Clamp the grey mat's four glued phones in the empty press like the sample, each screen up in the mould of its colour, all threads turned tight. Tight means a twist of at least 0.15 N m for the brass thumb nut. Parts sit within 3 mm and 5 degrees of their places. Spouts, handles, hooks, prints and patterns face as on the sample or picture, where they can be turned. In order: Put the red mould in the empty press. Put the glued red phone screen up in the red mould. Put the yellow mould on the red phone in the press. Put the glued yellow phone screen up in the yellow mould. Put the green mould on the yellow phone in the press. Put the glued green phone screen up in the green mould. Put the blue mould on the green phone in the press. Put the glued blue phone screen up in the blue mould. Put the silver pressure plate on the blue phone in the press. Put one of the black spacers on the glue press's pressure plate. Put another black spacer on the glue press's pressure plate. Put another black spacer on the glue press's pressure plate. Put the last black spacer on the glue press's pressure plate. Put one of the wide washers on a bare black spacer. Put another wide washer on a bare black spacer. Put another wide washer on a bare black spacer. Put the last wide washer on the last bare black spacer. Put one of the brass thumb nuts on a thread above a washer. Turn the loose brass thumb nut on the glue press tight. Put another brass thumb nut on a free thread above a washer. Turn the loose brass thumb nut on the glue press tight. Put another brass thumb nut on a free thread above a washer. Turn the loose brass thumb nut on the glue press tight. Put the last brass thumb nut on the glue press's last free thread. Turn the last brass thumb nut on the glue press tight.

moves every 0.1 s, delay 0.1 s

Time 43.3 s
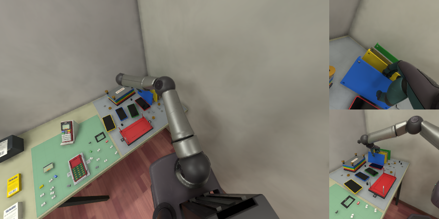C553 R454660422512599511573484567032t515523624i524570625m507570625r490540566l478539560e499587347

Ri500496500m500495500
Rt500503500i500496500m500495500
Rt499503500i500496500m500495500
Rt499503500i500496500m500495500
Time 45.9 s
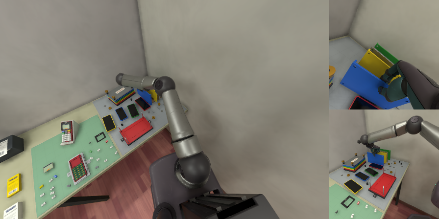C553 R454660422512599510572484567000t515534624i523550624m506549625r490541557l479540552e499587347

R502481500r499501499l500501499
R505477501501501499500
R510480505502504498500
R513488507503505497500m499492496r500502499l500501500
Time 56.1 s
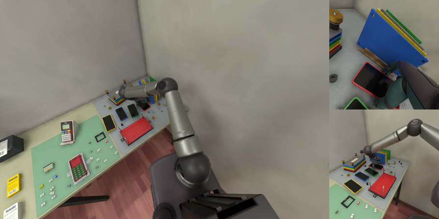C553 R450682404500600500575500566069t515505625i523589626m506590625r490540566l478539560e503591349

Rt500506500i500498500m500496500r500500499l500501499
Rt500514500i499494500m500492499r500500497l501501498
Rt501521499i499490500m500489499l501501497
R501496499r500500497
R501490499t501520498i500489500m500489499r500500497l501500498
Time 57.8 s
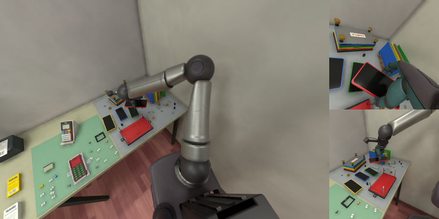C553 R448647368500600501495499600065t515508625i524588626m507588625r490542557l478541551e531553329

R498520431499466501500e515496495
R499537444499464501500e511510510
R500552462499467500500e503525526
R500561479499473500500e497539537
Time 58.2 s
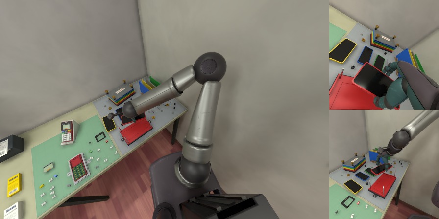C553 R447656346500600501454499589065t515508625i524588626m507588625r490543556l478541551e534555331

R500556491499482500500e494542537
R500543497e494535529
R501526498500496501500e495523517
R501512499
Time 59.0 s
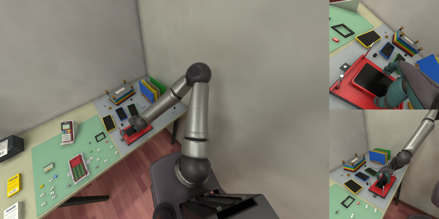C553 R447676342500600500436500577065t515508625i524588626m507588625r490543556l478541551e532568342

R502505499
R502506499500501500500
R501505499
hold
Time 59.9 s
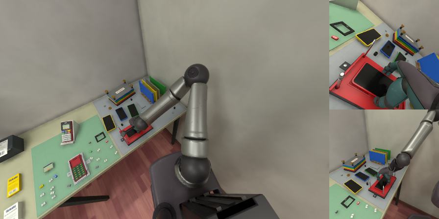C553 R447679342500600500437500578066t515507625i524588626m507588625r490543556l478541551e531570343

R501499500t500497500i500503500m500503500
Rt500496500i500506500m500505500
R501498499500500499500t500493500i500506500m500506500r500498503l500499504
R501494499i500503500m500504500r500497504l500499503
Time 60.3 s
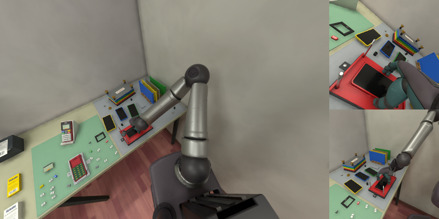C553 R447679342499600500437500578076t515502625i524593626m507593626r490543556l478541551e532570343

R500489499t500497500i500501500r500499505l501498506
R500481499r500499503l500500503
R501476499l500500503e508481486
R501480499r500500502l500500502
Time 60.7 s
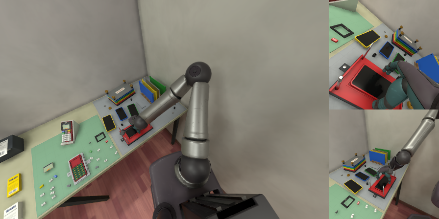C553 R447673342500600500437500578080t515499625i524594626m507594625r490541561l478540556e533565340

Rr500500502
Rr500500502l501500502
Rr500500502
Rr500500502l501500501
R501497499500501500500t500505500i500495500m500494500r500500502l500499501
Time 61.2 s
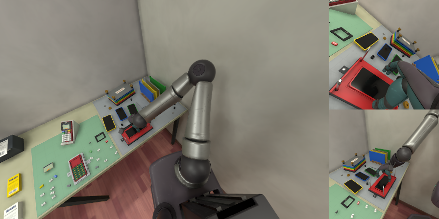C553 R447671342500600500437500578080t515499625i524594626m507594625r490541564l479540559e533563338

R501486500500506500500t500511500i500489500m500488500
R502471502500512500500t500511500i500489500m500488500
R503453511501522500500t500511500i500490500m500488500e502468470
R506442523501531500500t500510500i500489500m500488500e503467466
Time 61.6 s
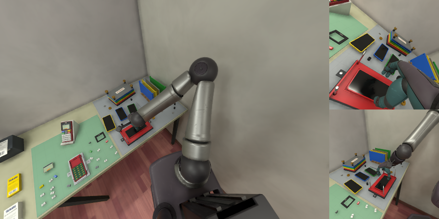C553 R448662343500600500448500586057t515510625i524583626m507582626r490540566l478539560e534557332

R508444539500536500500t500510500i500488500m500488500
R511455554499538500500t500509500i500487500m500487500
R513471566500537500500t500510500i500486500m500487500
R515484572500535500500t500510500i500493500m500494500
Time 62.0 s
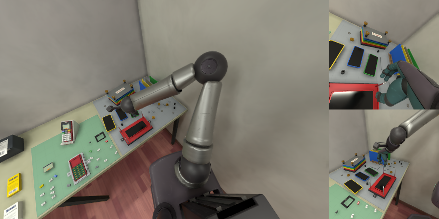C553 R451646361500600500491500600030t515522625i524567626m507566626r490540566l478539560e533550326

R516494574500533500500t500511500i500493500m500494500
R516498575500531500500t500502499i499496499m500497499
R516499576501531500500t500507498i499492498m499493498r500500499l501500498e481528528
R516499576501531499500t500503499i500497499m499498499r500500501l501500500
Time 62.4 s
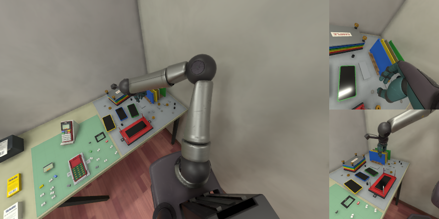C553 R456644388500600499530501595015t515530624i523560625m507560625r490540566l478539559e528558334

R516500576501531499500t500510498i500496499m499496499r500500499l501500499
R516500575501530499500t500501501i500503501m500503501r500500501l500500501
R515501572501528500500t500502500i499500500m500499500r500500499
R515501568501527500500t500497501i500503501m501503501r500500501
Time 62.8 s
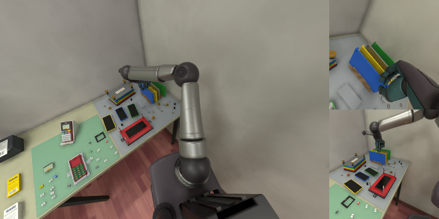C553 R461644414500600499563501578009t515535624i523559625m506559625r490540566l479539559e517571343

R512507553501521500500
R508514534502514500500
R505514517
R503508506
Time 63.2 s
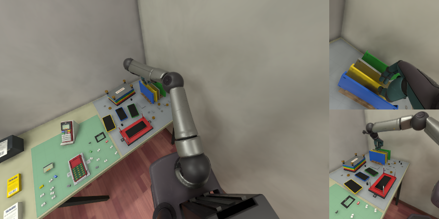C553 R464648429500600500577500563011t515534624i523560625m507560625r490540566l479539560e508584347

hold
R501500499500500500500
hold
hold
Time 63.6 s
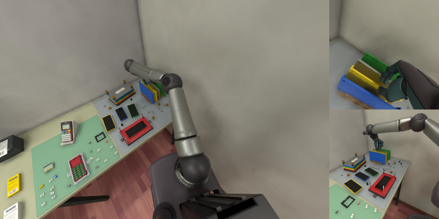C553 R465649430500600500578500563012t515534624i523560625m507560625r490540566l479539560e507585348

R500505499
R500511499
R500517499
R501519499
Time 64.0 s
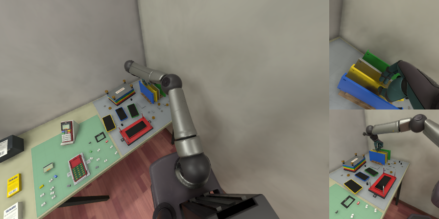C553 R464652430500600500578500563012t515534624i523560625m507560625r490540566l479539560e507586348

R501517499
R502514499
hold
hold
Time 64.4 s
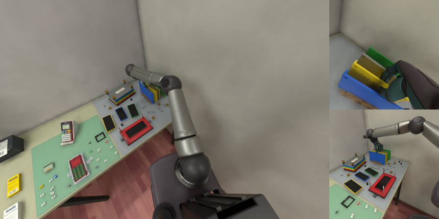C553 R464658430500600500578500563011t515534624i523560625m507560625r490540566l479539560e507588349

hold
hold
Rt500504500i500495500m500495500
hold
Ri500495500
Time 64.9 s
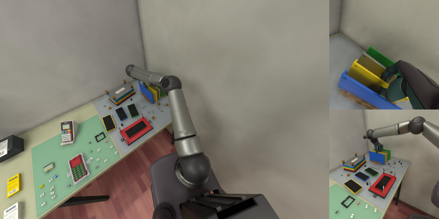C553 R464658430500600500578500563008t515535624i524558626m507558625r490540566l479539560e507588349

Rt500503501i500494500m500495500
Rt499500500i500496500m500497500
Rt500505498i499497498m499498498r500500499l500500499
R501500499t501513495i499496497m499496497r500500497l501500497
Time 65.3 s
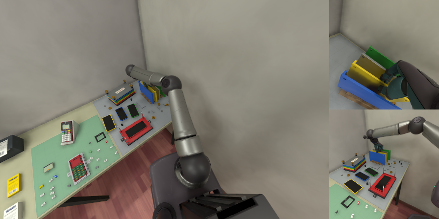C553 R464658430500600500578500563003t515536625i524553626m507553626r490540566l479539560e507588349

Rt502518493i498495497m499495497
R501498499t502516494i499494497m500494497r500500497
R501493499i498493497m500492496r500500497l501500497
R501484499
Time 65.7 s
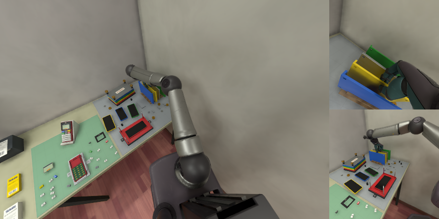C553 R464658430500600500578500563000t515539624i523554625m506554625r490540563l479539557e507588349

R502466498m499492496r500500497
R504449496r500500497l500500498
R507434493
R508426492
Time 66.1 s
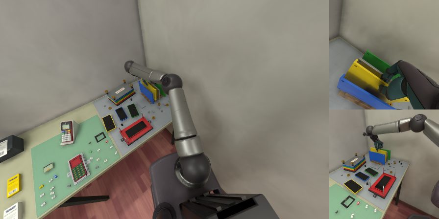C553 R465646429500600500577500563000t515539623i523554625m506554625r490540559l479539554e508581346

R507423491501499500500r500501498l500501498
R502427489504497500500
R489442484513490499500
R476462479522483498500r499501499l500501499
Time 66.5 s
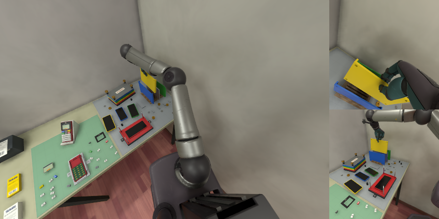C553 R466620426500600503576498565000t515539623i523554625m506554625r491541557l479540552e511569340

R464482476529477497500
R459496475533475497500
R458505477534473497500r500501499l500501500
R458509478534473497500
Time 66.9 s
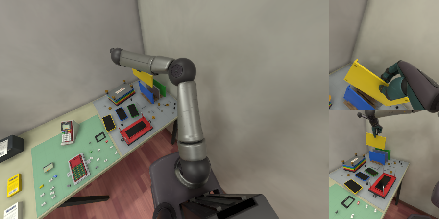C553 R453613420499592538556469577000t515539623i523554625m506554625r490542557l478541551e515556331

R460509479534473497500e492494492
R461509481534473497500e489503500
R462509483534472497500e486511507
R463509484534472497500e483518513
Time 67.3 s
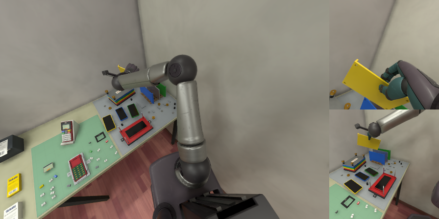C553 R438616415485570570529435571000t515539623i523554625m506554625r490542556l478542551e511556330

R463509485535472497500
R464509486535472497500
R464509486535472498500
R465508487535473498500
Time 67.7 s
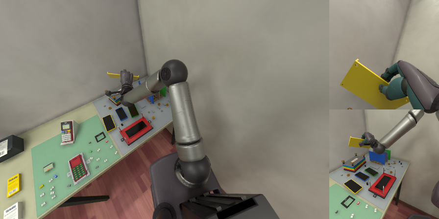C553 R424619411461538584505410543000t515539623i523554625m506554625r490542556l478542551e505565336

R469507489530476498500
R476506491524481498500
R486502494515488499500
hold
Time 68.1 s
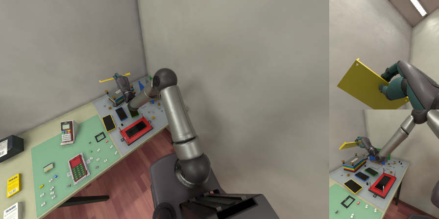C553 R413621407439512578495401511000t515539623i523555625m506554625r490542556l478542551e498575340

hold
Rt501513495r500501500
hold
hold
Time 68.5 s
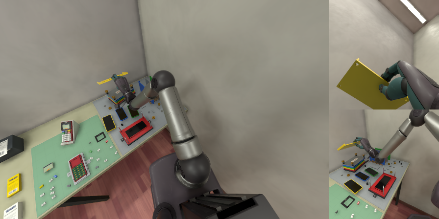C553 R412621407437509577494400507000t515539623i523555625m506554625r490543556l478542551e498576341

hold
B498500500
B492498500
B482495500
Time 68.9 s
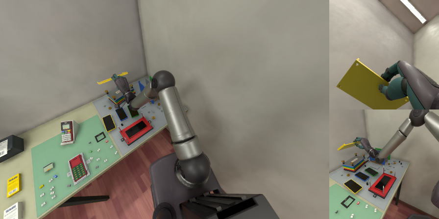C553 R412621407437509577494400507000t515539623i523555625m506554625r490543556l478542551e499576340

B471493500
R503497497 B461491500
B453488500
B447486500
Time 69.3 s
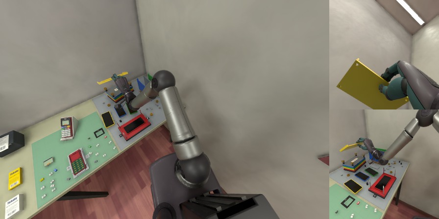C553 R412621406437509577494400507000t515539623i523555625m506554625r490543556l478542551e500576338

Ri499492497m499491495 B442486500
B438485500
B436485500
B436484500
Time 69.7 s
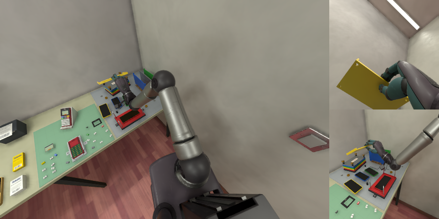C553 R412621406437509577494400507000t515539623i524555625m506554625r490543556l478542551e500576337

B438485499
B442485499
B446486500
B452488500
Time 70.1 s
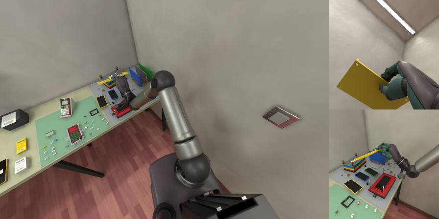C553 R412621407437509577494400507000t515539623i524555625m506554625r490543556l478542551e499576339

B459490500
B468492500
B478495500
B488497500
